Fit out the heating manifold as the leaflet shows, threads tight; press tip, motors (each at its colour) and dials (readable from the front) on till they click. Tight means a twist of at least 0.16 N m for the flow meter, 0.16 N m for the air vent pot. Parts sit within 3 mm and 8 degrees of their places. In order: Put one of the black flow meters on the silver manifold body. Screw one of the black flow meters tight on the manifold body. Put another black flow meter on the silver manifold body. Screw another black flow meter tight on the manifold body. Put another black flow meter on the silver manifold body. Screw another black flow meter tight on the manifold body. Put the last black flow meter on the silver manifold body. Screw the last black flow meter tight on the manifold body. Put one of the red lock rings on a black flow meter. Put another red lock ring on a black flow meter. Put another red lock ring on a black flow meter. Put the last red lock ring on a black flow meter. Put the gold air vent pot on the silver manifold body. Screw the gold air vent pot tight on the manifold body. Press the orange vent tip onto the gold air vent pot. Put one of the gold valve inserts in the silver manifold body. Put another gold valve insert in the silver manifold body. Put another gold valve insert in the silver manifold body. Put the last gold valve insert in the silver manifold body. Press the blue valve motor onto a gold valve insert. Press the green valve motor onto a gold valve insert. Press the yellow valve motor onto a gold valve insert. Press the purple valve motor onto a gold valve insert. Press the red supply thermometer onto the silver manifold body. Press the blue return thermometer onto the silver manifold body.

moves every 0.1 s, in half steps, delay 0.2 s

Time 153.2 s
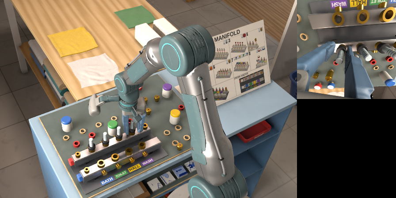C545 R492774482500600500408500460032e529638432

R512498489500392500500
R514496492500392500500
R515498493500392500500
R516498498498392501500
R514498502498392500500
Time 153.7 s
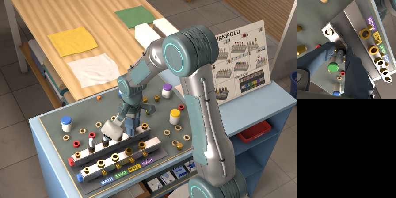C545 R495774480500600500487500401032e531637431

R514498505500392500500
R513498506500390500500
R511496508500390500500
R510498510500392500500
R506498511500392500500
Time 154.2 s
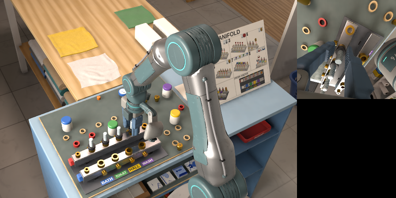C545 R498774482500600500579500439032e533637431

R504498512500392500500
R501498510500396500500
R498498508502416500500
R497498506502442500486
R498498501502470501500
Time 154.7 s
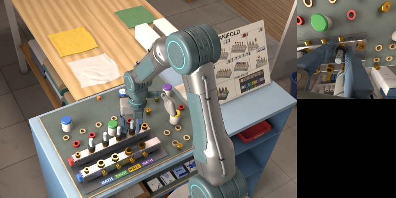C545 R499774485500600500596500529032e532638433

R498498499500490500500
hold
hold
hold
R505498494501548503500
R505498489502594501500
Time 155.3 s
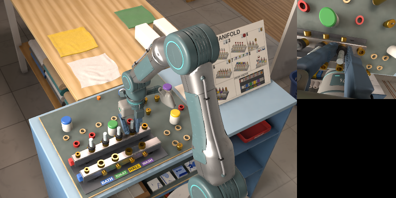C545 R498775485501600500591499542025e532638434

R504498487500608500500
R501496486498608500500
R499498488500610500500
R496498489500610500500
R494496490498608501500
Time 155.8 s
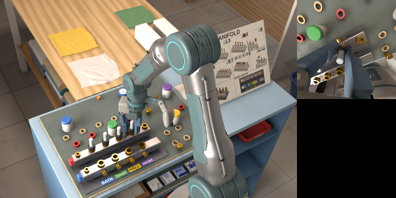C545 R498775483501600500591500459025e532637432

R493496493499608501500
R492498494500608500500
R491498496500610500504
R492498498500610500500
R492498500502608500500
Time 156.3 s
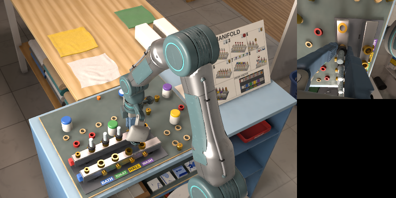C545 R496775481501600500511500401025e531637431

R493498504502608500500
R493496505501610502500
R496498508503610500500
R498498509503608500500
R499498509503608499500
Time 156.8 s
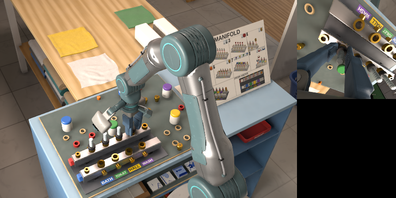C545 R493775482500600499420500440025e530638432

R502498511503610499500
R505498511502610498500
R507498509502608498500
R509498508501608498500
R511498508501608497500
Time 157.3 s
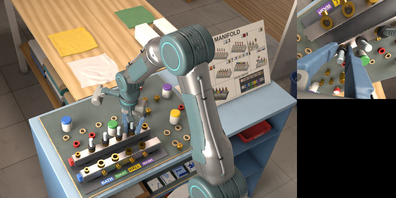C545 R492775485499600500408500538025e530639434

R512498505500608497500
R513498503500610497500
R515498501499610497500
R515498498499608498500
R514498496498608496500
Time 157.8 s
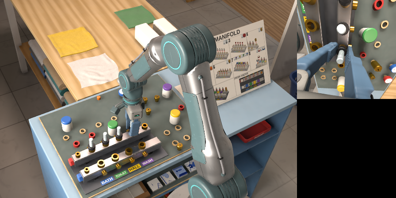C545 R494775487499600500475500597025e531639435

R513498494497604496500
R510496494499584498500
R508496495499558498514
R506496498499530498507
hold
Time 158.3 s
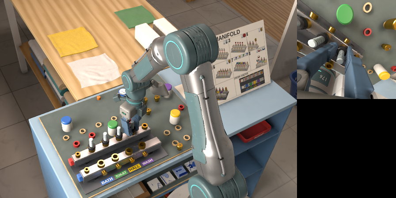C545 R497775486500600500569500573025e532638434

R501498499500500500500
R501498498500496500500
R500498500500484500500
R499498501500472500500
R497498503500464500500
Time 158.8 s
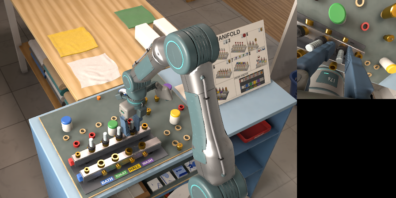C545 R498775486500600500573500568032e532638434

R497498503500462500500
R497498502501464502500
R497498499501460502500
R494498501500434500500
R489498501500406500500
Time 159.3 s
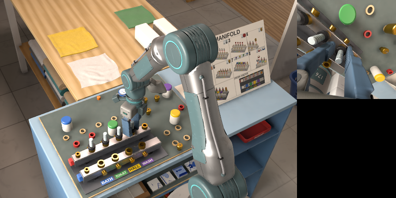C545 R497775487500600500546500589032e531639435

R487498498498394501500
R487496495498392502500
R489496493500390502500
R491498491501390503500
R491498488499392502500
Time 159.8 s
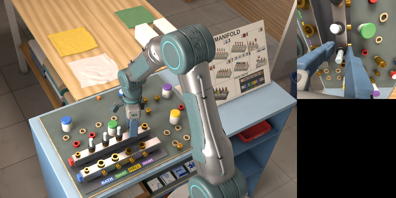C545 R494775487500600499459501591032e530639435

R494498486499392501500
R497498485498392501500
R500498485501392502500
R503498485500392502500
R506498486498392500500
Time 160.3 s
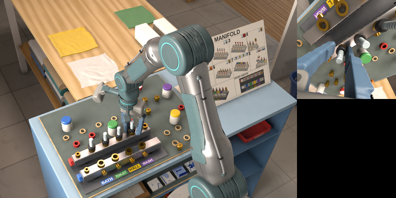C545 R492775484501600500402501521032e529639434

R509496487498392500500
R509498489499392502500
R512498489499392502500
R514498492500390500500
R516498495500390500500
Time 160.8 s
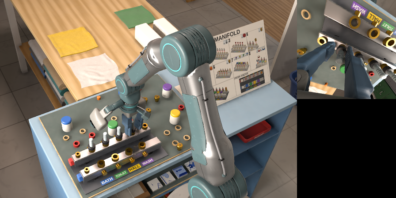C545 R493775481500600500432500427032e530638432

R516498497498392501500
R514498502498392500500
R514498505500392500500
R513498506500392500500
R511496508500390500500
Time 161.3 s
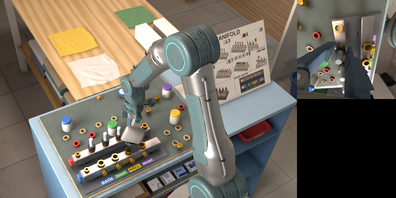C545 R497775480500600500538500408032e532637431

R510496510500390500500
R506498511500392500500
R504498512502392499500
R501498512502396499500
R498498508500416500500
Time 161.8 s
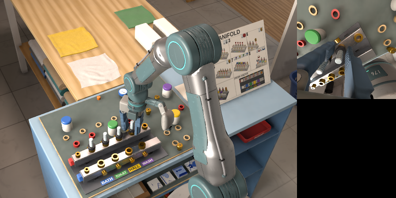C545 R499775483500600499599500485032e533637433

R497498504500442500486
R498498501502470501500
hold
hold
hold
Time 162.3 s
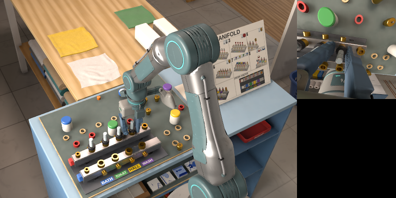C545 R498775485501600500591500542032e532638434

R503498499499500502500
hold
hold
R505498494499546502500
R505498489499592502500
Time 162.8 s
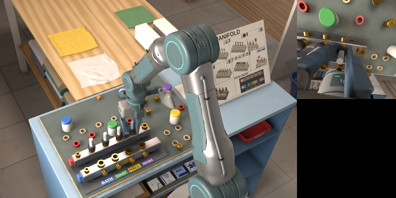C545 R498775485501600500591499542025e532638434

R504498487500610500500
R501498486500610500500
R499498488500610500500
R496496489498608501500
R494496490498608501504
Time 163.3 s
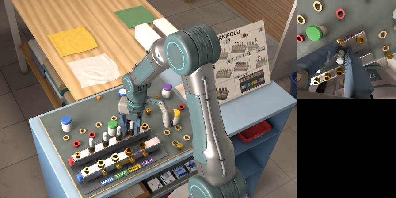C545 R498775483500600501591500459025e532637432

R493498493500608500500
R492498494500610500500
R491498496500610500500
R492498498500608500500
R492498502500608500500
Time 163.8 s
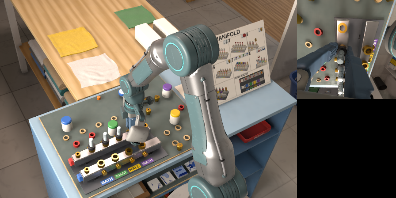C545 R496775481501600500511500401025e531637431

R493498504500610500500
R493498505503610501500
R496498508503608500500
R498498509501608499500
R499498509501610498500
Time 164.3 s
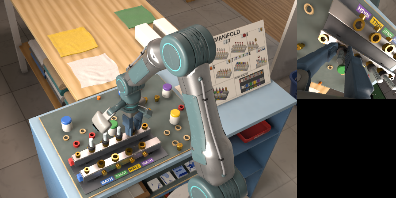C545 R493775482500600500420500440025e530638433

R502498511503610499500
R505498511502608498500
R507498509502608498500
R509498508501608498500
R511498508501608497500
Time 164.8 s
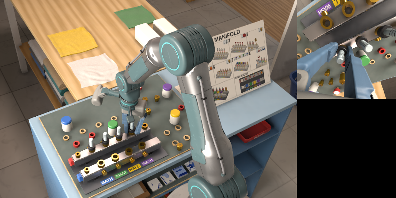C545 R492775484499600499404500528025e529639434

R512498505500608497500
R513498503500610497500
R515498501500610496500
R515498498499608496500
R514498496498608498500
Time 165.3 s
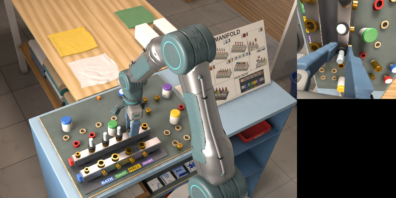C545 R495775487499600500486499599025e531639435

R513496494500604498500
R510496494499584498500
R508496495499558498515
R506496498499530498507
hold
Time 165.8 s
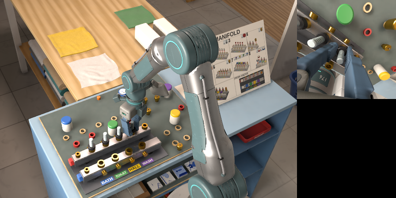C545 R497775486500600501569500573025e532638434

hold
hold
R500498497500500500500
R501498498500498500500
R500498500500484500500
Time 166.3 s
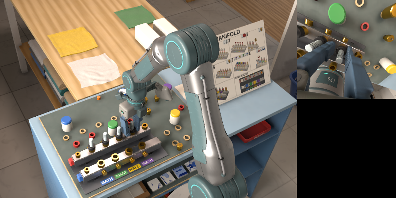C545 R498775486500600500575500567032e532638434

R499498501500472500500
R497498503500466500500
R497498503500464500500
R498498501500464500500
R498498501501460502500
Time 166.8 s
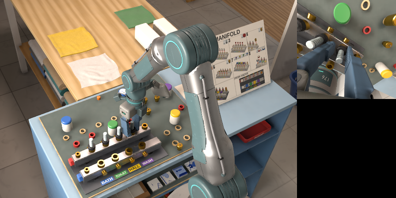C545 R497775487501600500559500581032e531639435

R494498501499436503500
R489498501498408501500
R487498498500396500500
R487498495500394502500
R489496493500394502500
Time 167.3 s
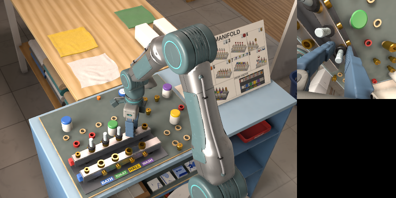C545 R496775488500600499511501599032e530639435

R490496493499394502500
R492498489499394502500
R495498488500394503500
R496498485501394502500
R499498485500394500500
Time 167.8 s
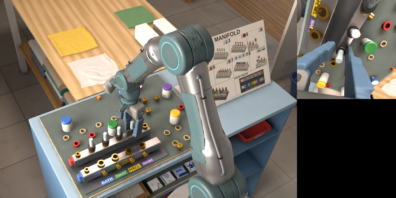C545 R492775486500600500416501554032e529639434

R502498485498394501500
R505498486498394502500
R506498487500394502500
R508496488500394500500
R512496488498394499500
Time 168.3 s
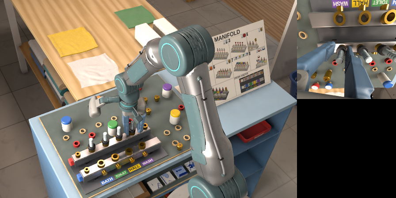C545 R492775482500600500410500457032e529638432

R514498491497394500500
R515498494498394501500
R516498497500394500500
R514498499500394500500
R514498502500394500500
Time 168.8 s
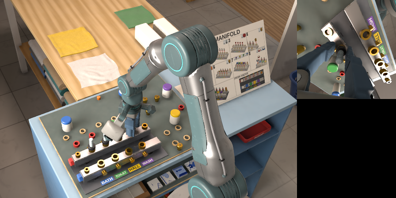C545 R495775480500600500479500402032e531637431

R513498506500394500500
R512498507500394500500
R509498508500394500500
R507498510500394500500
R505498511500394500500
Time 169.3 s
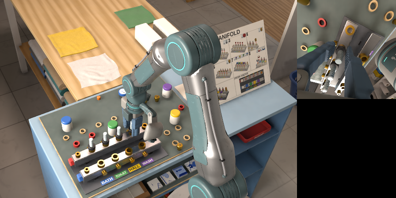C545 R499775481500600500578500438032e533637432

R503498512500398500500
R499498508500418500500
R498498506502442500486
R500498502502470500500
hold
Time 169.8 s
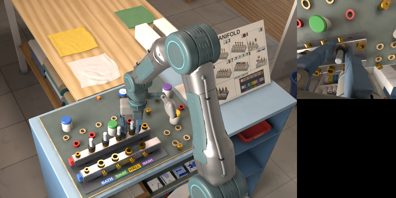C545 R499775485500600499598500521032e532638434

R502496499500500500500
hold
hold
R504496493500546500500
R503496489500592500500
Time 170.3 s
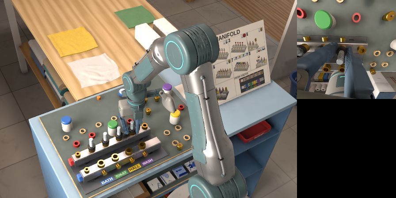C545 R498775485501600500595500530025e532638434

R502496486500610500500
R499496486500610500500
R497496488500608500500
R495496489500608500500
R493496491500608500500
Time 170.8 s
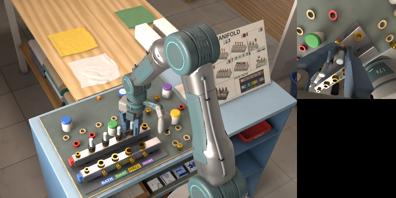C545 R498775482501600500585500447025e532637432

R492496494500608500500
R491496495500608500500
R490496497502608501504
R490496499502608500500
R490496503502608502500
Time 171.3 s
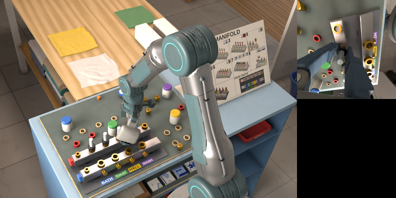C545 R495775481501600500488500401025e531637432

R491496505503608501500
R492496507503608501500
R495496510503608500500
R497496510503608500500
R500496511503608499500
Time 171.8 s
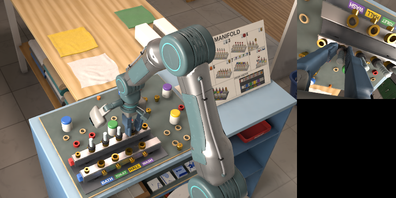C545 R492775482500600499409500459025e529638433

R504496511502608498500
R506496510502608498500
R508496511502608498500
R510496509500608496500
R512496506499608496500
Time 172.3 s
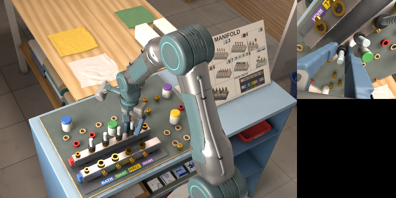C545 R492776485499600500418499557025e530639434

R514496505500608497500
R515496502499604497500
R513496500499586497500
R510496500500564498500
R506496498500536498500
